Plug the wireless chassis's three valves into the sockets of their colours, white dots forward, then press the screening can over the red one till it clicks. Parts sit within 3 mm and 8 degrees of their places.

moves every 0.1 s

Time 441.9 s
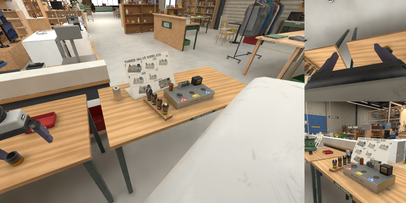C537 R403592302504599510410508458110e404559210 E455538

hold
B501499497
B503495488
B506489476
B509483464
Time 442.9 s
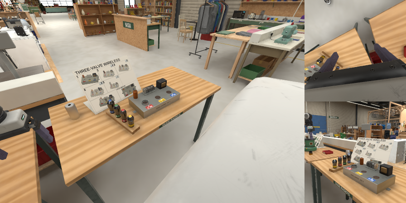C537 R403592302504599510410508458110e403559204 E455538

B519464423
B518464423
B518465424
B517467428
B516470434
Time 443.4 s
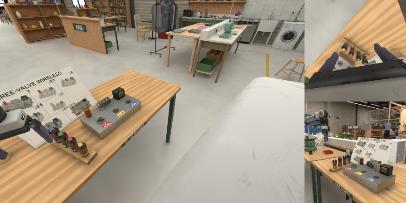C537 R403592302504599510410508458110e403559205 E455538

B514473441
B513477450
B510482460
B507488472
B504493483
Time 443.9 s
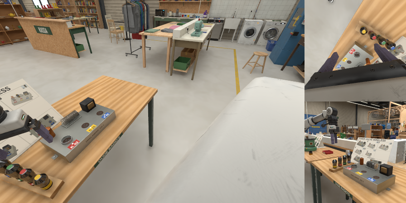C537 R403592302504599510410507458110e403559208 E455538

hold
hold
hold
hold
hold
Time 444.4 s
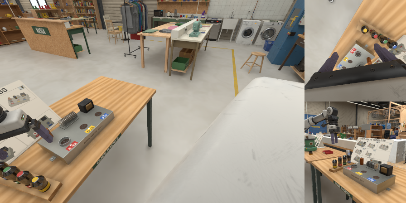C537 R403592302504599510410508458110e404559209 E455538

hold
E513501
E539503
E574506
E606509
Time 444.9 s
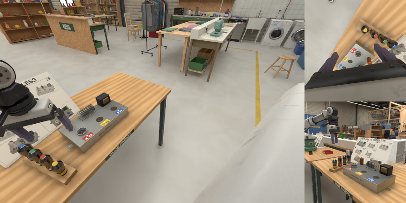C538 R419592318505599509404508475110e402559227 E465538

E628511
E634512
E625511
E601509
E566505
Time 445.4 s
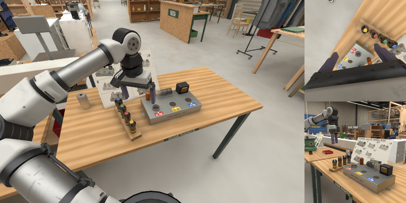C541 R490590348510599504407508537110e423558284 E502542

hold
hold
hold
hold
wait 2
R495499500500506504460
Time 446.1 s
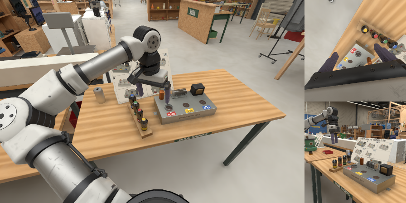C542 R500590348510599503411508544110e428557290 E506542

R491498500500514507460
R488499499500524510460e504483497
R486502499500532511500e504483496
R486505499499536511460
R487508500498538510468e502496500
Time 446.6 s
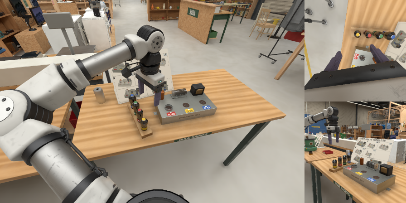C542 R493591348494600502439495579078e430553290 E506542

R488510500498539510500e501491496
R489510501499540510500e499496496
R490509501500540509500
R490510502500539508500
R490510503500539507500
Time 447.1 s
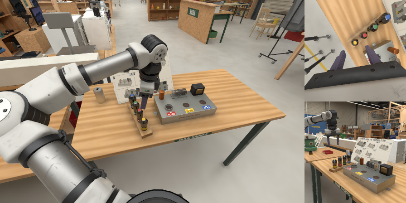C542 R487596348481598510508492599061e428553288 E506542

R491510504501540507500e492503488
R492510505502540507500e491496482
R493509505502539507500
R493509505502539506500
R493510505503539506500
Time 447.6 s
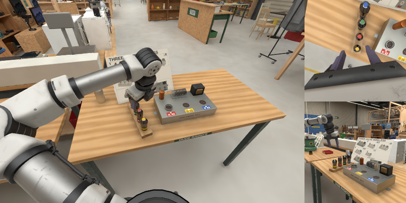C542 R483601351482595526572495569061e423556281 E506542

R493512506504539505500
R494514507504539505500
R495519508504537504500
R496523510504534504500
R498524511503524502500
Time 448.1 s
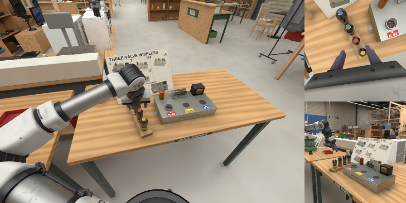C542 R480610355498592540600499507061e416570271 E506542

R499522510502513501500
R500514506
hold
R500500500500500500500
hold
hold
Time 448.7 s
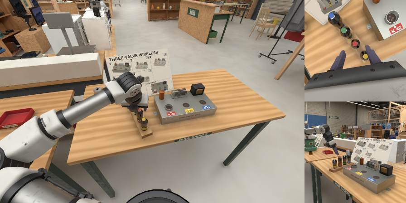C542 R480616357502591542600500496061e415575270 E506542

hold
hold
R501507504
R501514507
R502522511
R502527513
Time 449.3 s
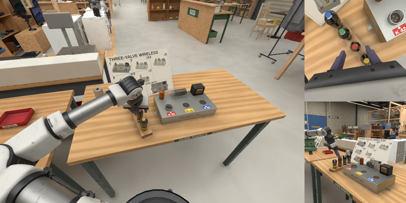C542 R481623361502591542600500496061e416577273 E506542

R501528513
R501526512
R500520510
R501514507e503510506
R500508503e501506502
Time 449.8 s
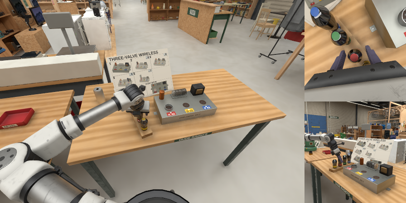C542 R481634366502591541600500496061e417583277 E506542

Re500502500
hold
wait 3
R500500500500500501460
R500500500500500501460
R500500500500500500460
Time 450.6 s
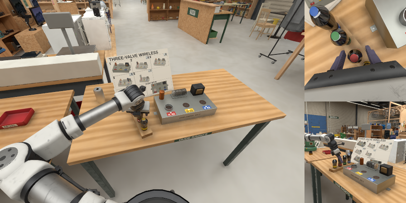C542 R481634366501591542600501496061e417583277 E506542

hold
hold
R500500500500500500460
R500500500500500500464
hold
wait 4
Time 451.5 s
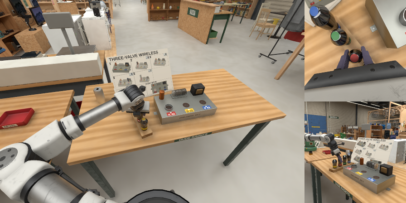C542 R481634366502591542600500496035e417584277 E506542

R500491500
R500481500
R502470500
R506464502500498500500e503484507
R520463506500493500500
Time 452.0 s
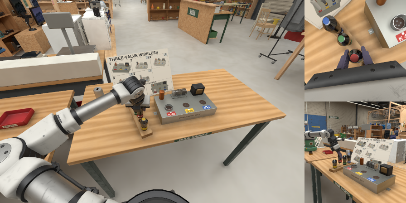C542 R482623366501591542600500497035e418578278 E506542

R535466511500486500500
R541471514500479500500
R542475515500474500500
R543479517500472499500
R544483519500473500500
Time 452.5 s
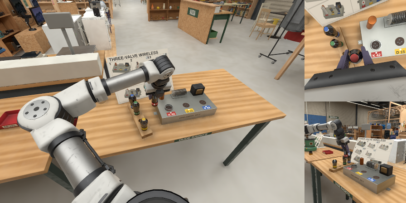C542 R502608374486591539594500535035e435564302 E506542

R545494519500477500500
R543505518501483500500
R529515512501490500500
R513519506
R503514501500499499500
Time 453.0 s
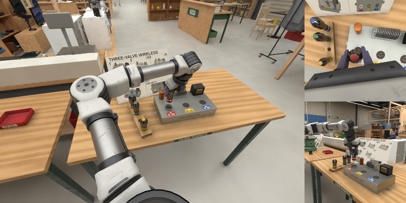C542 R519611381475591534581500558035e455561318 E506542

R500506500
hold
hold
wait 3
R499500500
hold
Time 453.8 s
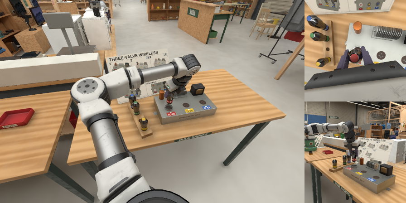C542 R519613381476591534581500558035e455562318 E506542

hold
hold
R500501500
R500503500
R500505500e501506502
R501506500
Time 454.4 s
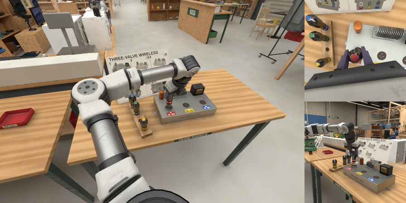C542 R519614381476591534581500559035e454563318 E506542

R501506500500499501500
R500505501
R500505501
R501506500
R501506500
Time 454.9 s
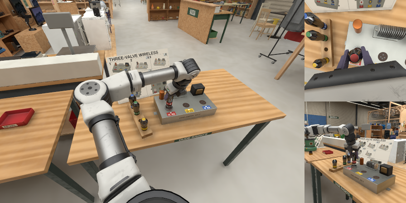C542 R519617381475591534581501559035e455565319 E506542

R501506500
R500506500
R500506500
R500505500
R500505500
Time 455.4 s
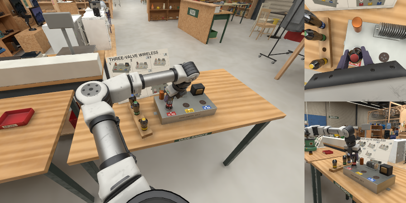C542 R520620381475591534581501559035e455566319 E506542

R500506500
R500506500
R500506500
R500506500
R500505500
